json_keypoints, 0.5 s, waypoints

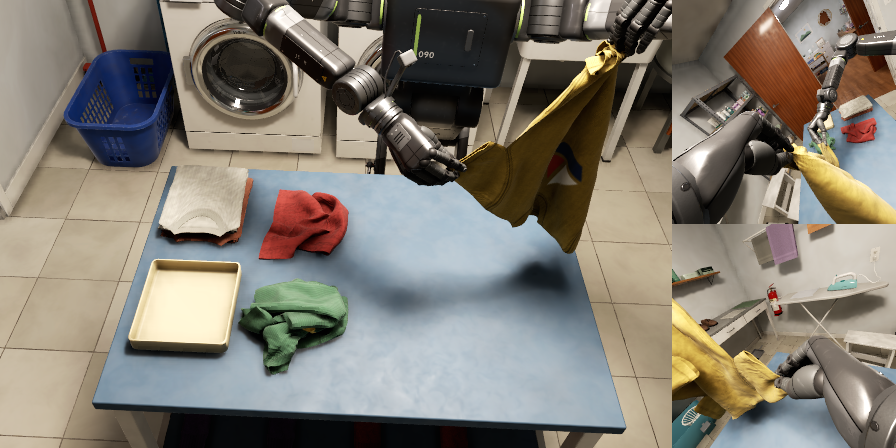R 510 19 302, -12 80 -58, 97 21 9, 0, tips 15 41 125, 22 52 126, 4 50 127, -12 47 122, -28 49 109. L 453 235 538, 15 -39 -91, -32 85 -42, 0, tips 15 -42 124, 22 -55 127, 5 -51 125, -13 -47 122, -28 -49 109. Base. Camera 1363 -101 1034, -68 -7 -73, -12 99 2
{"right": {"points": [524.9, -77.7, 372.3, 500.5, 16.5, 301.5, 520.0, 20.8, 303.3], "thumb": [15.0, 41.2, 125.0], "index": [21.9, 52.0, 126.2], "middle": [3.8, 49.9, 126.8], "ring": [-12.4, 46.8, 121.6], "little": [-27.7, 48.6, 109.0]}, "left": {"points": [435.1, 282.3, 646.8, 449.7, 243.5, 533.7, 456.1, 226.5, 542.2], "thumb": [15.3, -42.5, 124.5], "index": [22.3, -54.6, 126.5], "middle": [4.9, -51.4, 125.3], "ring": [-12.6, -46.6, 122.0], "little": [-27.8, -49.0, 109.1]}, "base": [0.0, 0.0, 0.000]}

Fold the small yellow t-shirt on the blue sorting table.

{"right": {"points": [495.5, -99.6, 444.4, 479.4, -21.1, 354.4, 498.7, -16.7, 357.1], "thumb": [21.8, 87.8, 94.8], "index": [18.1, 24.0, 111.1], "middle": [5.4, 33.1, 117.0]}, "left": {"points": [422.2, 316.2, 610.7, 434.7, 276.2, 497.8, 440.1, 259.0, 506.3], "thumb": [21.7, -87.1, 95.1], "index": [19.0, -26.9, 112.1], "middle": [5.0, -38.3, 118.1], "little": [-27.5, -49.4, 109.0]}}
